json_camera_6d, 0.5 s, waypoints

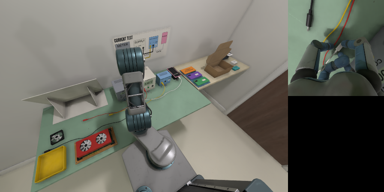R -80 54 871, 2 62 78, -9 -78 62, 25, tips 0 -22 157, 35 0 157, 0 22 157, 23 0 98. Base. Head -28 51. Camera 736, 0 -62 -78
{"arm": {"position": [-0.080, 0.054, 0.871], "rotation": [-0.995, 0.084, -0.044, -0.093, -0.779, 0.620], "gripper": 0.025, "thumb": [0.000, -0.022, 0.157], "index": [0.035, 0.000, 0.157], "middle": [0.000, 0.022, 0.157], "ring": [0.023, 0.000, 0.098]}, "base": [0.000, 0.000, 0.000], "head": [-0.482, 0.897]}

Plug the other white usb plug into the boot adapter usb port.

{"arm": {"position": [-0.080, 0.055, 0.872], "rotation": [-0.994, 0.106, -0.016, -0.093, -0.782, 0.616], "gripper": 0.025, "thumb": [0.000, -0.022, 0.157], "index": [0.036, 0.000, 0.157], "middle": [0.000, 0.022, 0.157], "ring": [0.023, 0.000, 0.098]}, "base": [0.000, 0.000, 0.001], "head": [-0.480, 0.897]}
